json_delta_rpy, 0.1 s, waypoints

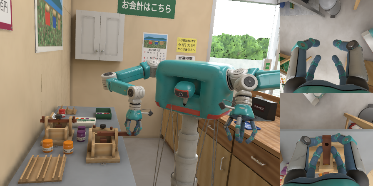R 402 -123 898, 2 -2 -100, 100 9 2, 25, tips 0 -18 123, 20 0 122, 0 20 123, -18 0 122. L 421 408 1029, 40 13 -91, 11 -99 -9, 44, tips 0 29 123, 29 0 123, 0 -29 123, -29 0 123. Base. Camera 1294 633 1332, -76 -62 -19, -64 77 6

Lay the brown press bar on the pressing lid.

{"right": {"position": {"x": 16.4, "y": -14.6, "z": 0.0}, "rotation": {"roll": 0.3, "pitch": -0.5, "yaw": -0.3}, "grip": 0.08, "thumb": {"thumb_x": 1.0, "thumb_y": 22.1, "thumb_z": -12.5}, "index": {"index_x": -33.0, "index_y": 1.0, "index_z": -22.1}, "middle": {"middle_x": 4.0, "middle_y": -34.0, "middle_z": -24.0}, "ring": {"ring_x": 29.0, "ring_y": 1.0, "ring_z": -18.1}}, "left": {"position": {"x": -0.1, "y": 0.5, "z": -0.3}, "rotation": {"roll": 0.2, "pitch": 0.4, "yaw": -0.3}, "grip": 0.36, "index": {"index_x": 0.3, "index_y": 0.0, "index_z": 0.1}, "middle": {"middle_x": 0.0, "middle_y": -0.3, "middle_z": 0.1}, "ring": {"ring_x": -0.3, "ring_y": 0.0, "ring_z": 0.1}}, "base": {"forward": -0.1, "left": 0.0, "turn_left": 0.0}}
